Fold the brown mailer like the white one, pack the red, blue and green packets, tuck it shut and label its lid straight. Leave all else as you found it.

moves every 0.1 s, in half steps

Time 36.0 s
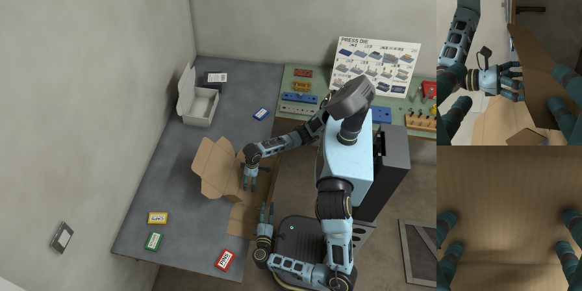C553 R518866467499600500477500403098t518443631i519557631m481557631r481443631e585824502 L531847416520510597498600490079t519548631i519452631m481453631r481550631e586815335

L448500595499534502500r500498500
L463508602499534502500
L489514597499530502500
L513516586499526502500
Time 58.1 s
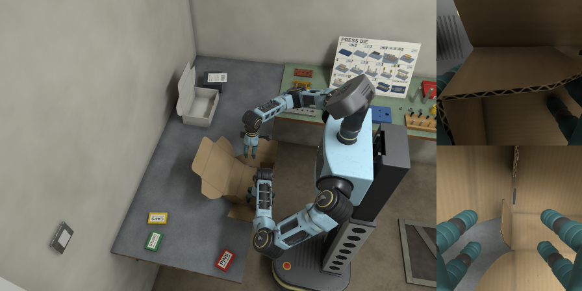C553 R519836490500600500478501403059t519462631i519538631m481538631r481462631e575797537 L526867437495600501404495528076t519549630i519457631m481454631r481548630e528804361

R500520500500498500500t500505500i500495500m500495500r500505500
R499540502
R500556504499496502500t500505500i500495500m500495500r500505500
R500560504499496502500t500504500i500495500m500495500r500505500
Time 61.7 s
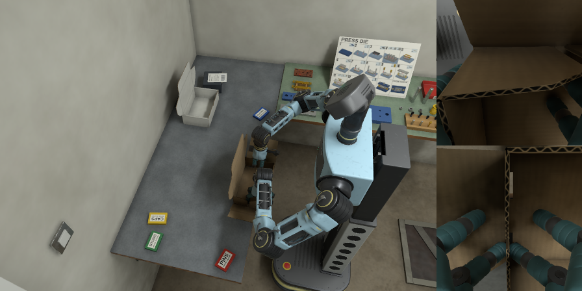C553 R529858485500600500472499404044t519470631i519530631m481505628r481492630e585804537 L526867437495600501404495528076t519549630i519457631m481454631r481548630e528804361

Rt500520499i500486499m500485492
Rt500520498i500485498m500484491
Rt500515497i500485497
Ri500486497
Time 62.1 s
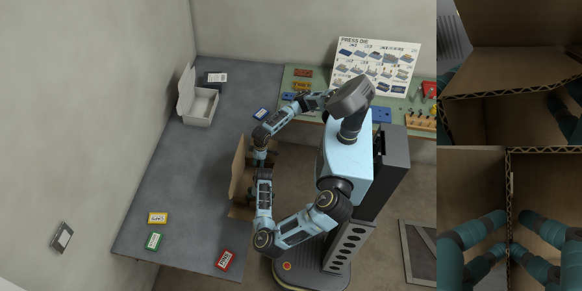C553 R529858485500600499472499404005t519493630i519515630m481505628r481491630e585804537 L526867437495600501404495528076t519549630i519457631m481454631r481548630e528804361

Ri500487497
Rt500505498i500486495
hold
hold
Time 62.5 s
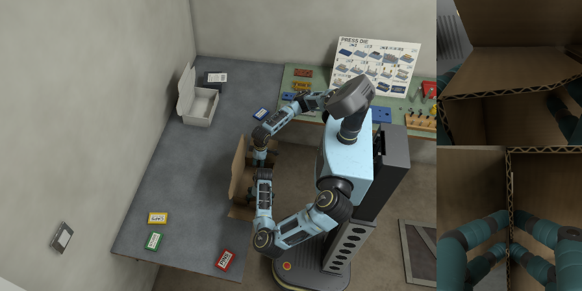C553 R529858485500600499472499404000t519495630i519509629m481505628r481491630e585804537 L526867437495600501404495528076t519549630i519457631m481454631r481548630e528804361

R500512496502502501500t500507497m500490495
R498522492502502504500t500510495m500486492
R497532489502500504500t500513493m500484491
R497540489502500504500t500515491
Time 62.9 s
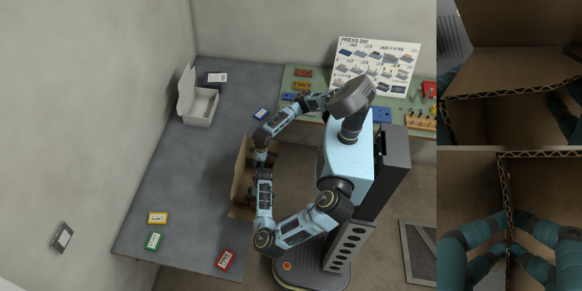C553 R529859484498600501472500404000t518497628i519510630m481505628r481491630e585805536 L526867437495600501404495528077t519550630i519457631m481454631r481549630e527804361

R495546490t500517490m500484491 Lt500500501i500494500m500496500r500501501
R493552489500500500500t501517491m500485491
R494552487499500497500
R493548489
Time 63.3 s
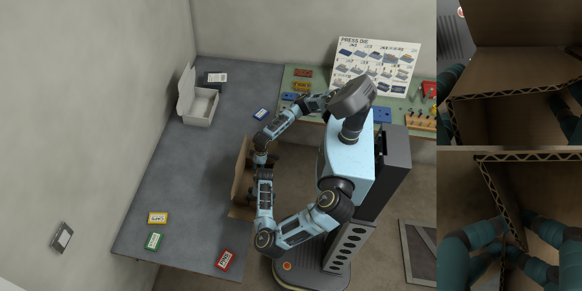C553 R528863482497600501472500404000t518503625i519516631m481500624r481487631e585806534 L527867437495600501404495528084t519552631i519452631m481451631r481551630e528804361

R495540492501500506500
R499532494505500515500
R500528496508500526500
R500526496511502532500
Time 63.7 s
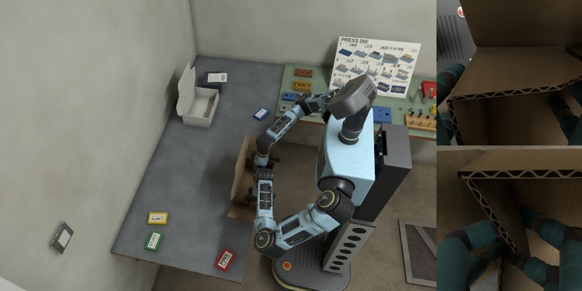C553 R528864482487599503472499404000t518503625i519517631m481500624r481486631e586807535 L527867437495600501404495528084t519552631i519451631m481451631r481551630e528804361

R500524496509502527500
R499522497
Rt501493504m500499501
Rt501489506m500498502
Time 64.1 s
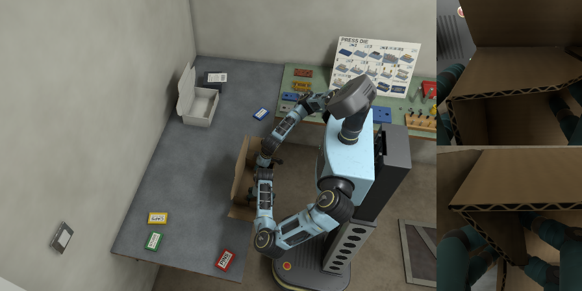C553 R528865481479598505472498404000t518497628i519513629m481503627r481488631e589807536 L527867437495600501404495528084t519552631i519451631m481451631r481551630e528804361

Rt501488506m500496501
Rt501493504m500491498
Rt501497503m500486494
R501520506503500502500t501501502m500484491 L497512498
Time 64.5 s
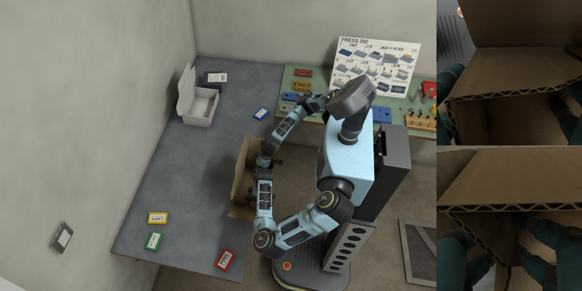C553 R528864481479598506471499404000t519496629i519511629m481504629r481489631e589807535 L527867437495600501404495529084t519551631i519451631m481451631r481551630e528804361

R501520506504500509500 L497490498t500499501i500499500m500499500r500500501
R502520504506500518500 L497462498496498491500t500501501i500497500m500497500r500501501
R503520502509500524500t500503498m500495496 L499432497t500502500i500496500m500496500r500502500
R505520503509500524500t499505496 L502410497499498494500r500502500
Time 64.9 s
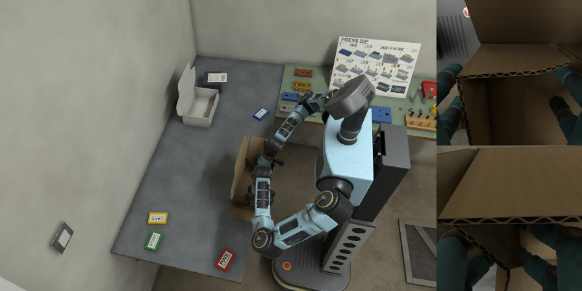C553 R528864481472596507471499404000t519496629i519511630m481504629r481489631e591807536 L527861437498600500404498528087t519552632i519449631m481449631r481551631e526803361

R503520502507500519500t499507495 L504402490501494494500
Rt499509494m500491494 L502402485504484490500
Rt500512494m500488493 L492418479508466484500
Rt501515493m500485491 L482440472514448473500
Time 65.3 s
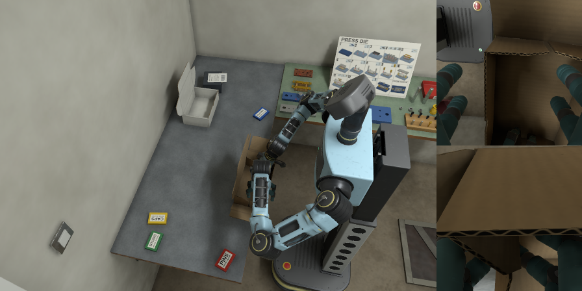C553 R528864480466594509471498404000t518496628i519511628m481505628r481490631e593807537 L526844434504600504401504517089t519553631i519447631m481447631r481553631e524799358

L473458467520432468500
L469466462522426464500
Rt501502500m500493496 L468468461522424464500
Rt501503500m500489494 L467470463522424464500
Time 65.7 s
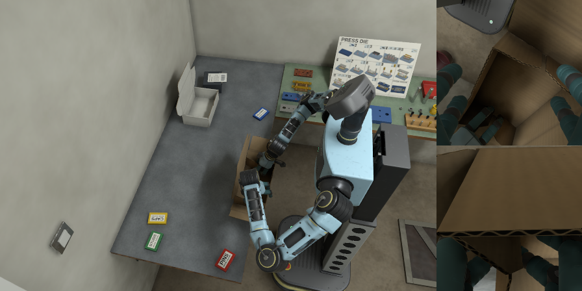C553 R529864481466594509472499404000t518497628i519511628m481505628r481490631e593807537 L522838429519596522406524477089t519553631i519447631m481447631r481553631e529798345

Rt502505500m500485491 L468470464522422464500
Rt502506499m500484491 L468470464522422464500
Rt503508499 L470470465522424464500
Rt503508498m500484491 L468472464522424464500
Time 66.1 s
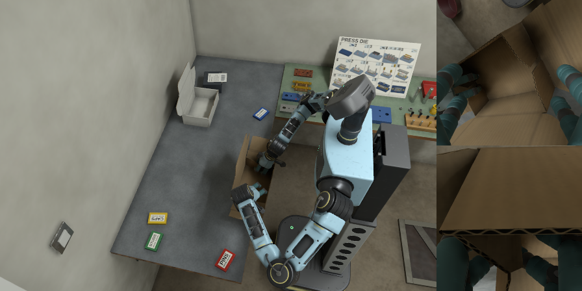C553 R529864481466594509472499404000t518498629i519512629m481504628r481490631e593807537 L518833424523588541428544447089t519553631i519447631m481447631r481553631e536795332

L469472462524426465500
L469470462527430465500
L470466461535444463500
L469464455546458460500
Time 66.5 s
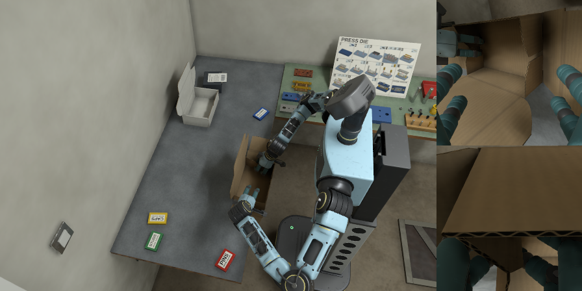C553 R528864481466594509472499404000t519498629i519512629m481504628r481489631e593807537 L513828418520575563465565433089t519553631i519447631m481447631r481553631e546788321

L465460450557476460500
L463460449564490464500
L471470463551496478500
hold
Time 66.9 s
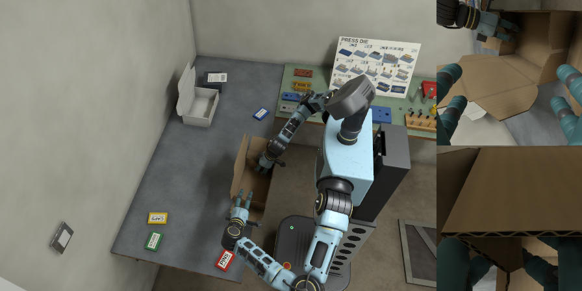C553 R528864481466593509472499404000t519498629i519512629m481504628r481489631e593807537 L507821410525546585487589456089t519553631i519447631m481447631r481553631e552785316

L493494496514500497500
R501522503 L499500502
hold
hold
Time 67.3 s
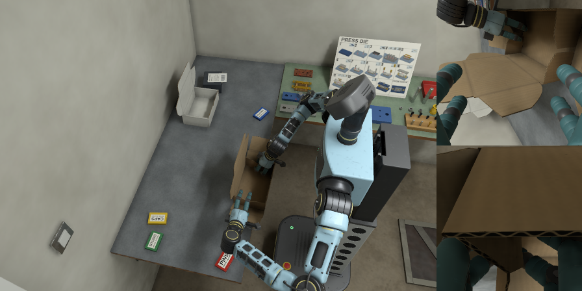C553 R528864481466594509472499404000t519498629i519512629m481504628r481489631e593807537 L507820409525541588488591461089t519553631i519447631m481447631r481553631e553786316

L489530468509502496500
L480560438519502493500
L476586429526500492500
L483596447526500492500
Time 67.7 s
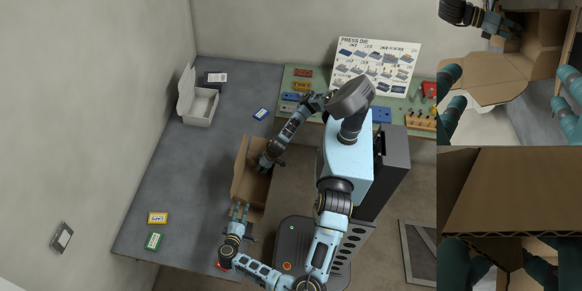C553 R528864481466594509472499404000t519498629i519512629m481504628r481489631e593807537 L504829400527530591491595471089t519553631i519447631m481447631r481553631e555790317

L499590497520500494500
L516578547512500496500
L524564579507500497500
L526554587504500498500
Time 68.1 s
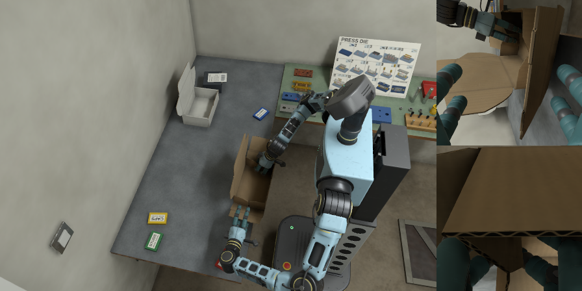C553 R528864481466594509472499404000t519498629i519512629m481504628r481489631e593807537 L506842407528522594494598479089t519553631i519447631m481447631r481553631e555802325

L523538585507500497500
L523520577511500497500e500534535
L519498568522500495500
L516482557531500491500
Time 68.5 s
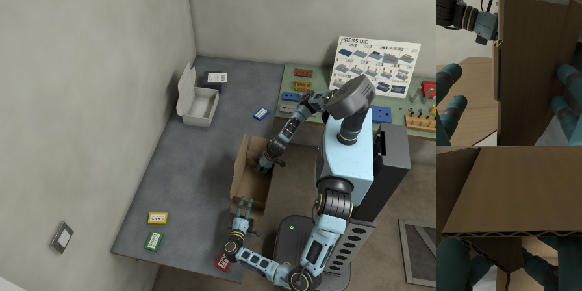C553 R528864481466594509472499404000t519498629i519512629m481504628r481489631e593807537 L510844419529513595496599488090t519553631i519447631m481447631r481553631e555808331

L513480551538500488500
L513484543538498488500
L509490531527498491500
hold
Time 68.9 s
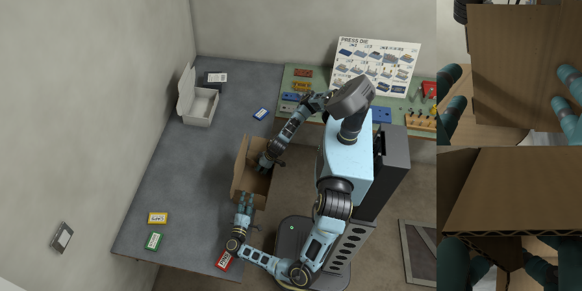C553 R528864481466594509472499404000t519498629i519512629m481504628r481489631e593807537 L512841426528493596502600507090t519553631i519447631m481447631r481554631e557815339

L500498507506500499500
hold
hold
hold
L501506503t500488500i500512500m500511500r500488500
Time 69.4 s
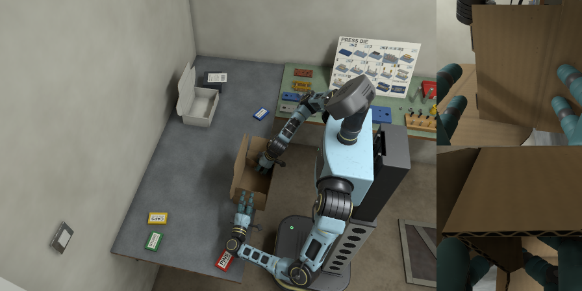C553 R528864481466593509472499404000t519498629i519512629m481504628r481489631e593807537 L512841426528491596502600508089t519553631i519448631m481447631r481554631e557815340

L501510503
L502512504t500488500i500512500m500511500r500488500
L503514502501500498500t500495500i500505500m500511500r500488500
L503514502t500495500i500505500m500504500r500494500
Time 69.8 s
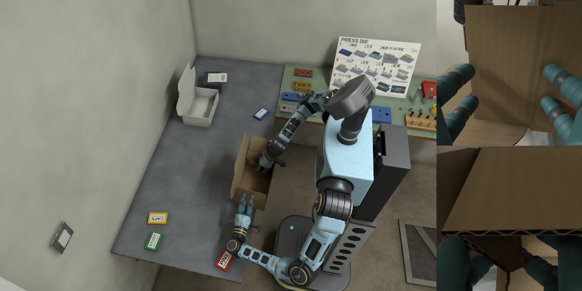C553 R529864481466593509472499404000t519498629i519512629m481504628r481489631e593807537 L512843426528491596503600508064t519540631i519460631m481461631r481540631e557816340

L502514501503500499500t500495500i500505500m500504500r500495500
L501514503t500493500i500510499m500509499r500490500
L501514503t500481497i500529494m500530493r500471494
L502512504496500500500t500473492i500541485m500542485r500459485
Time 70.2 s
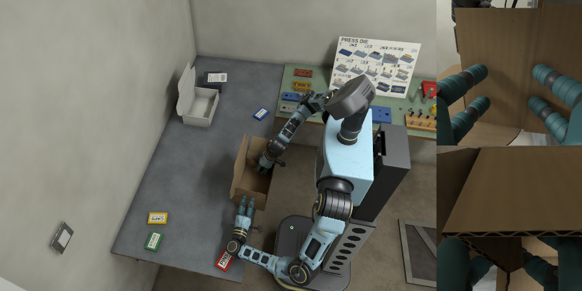C553 R528864481466593509472499404000t519498629i519512629m481504628r481489631e593807537 L512845426528490595503600509030t519525630i519479629m481479629r481521629e557817342

L502510504489498503500t500484496i500525492m500525492r500475492
L503506507477498507500t500517503i500478504m500478504r500522504
L502504508468500511500t500528506i500468509m500470508r500529508
L500502507473500509500t500528504e492476467
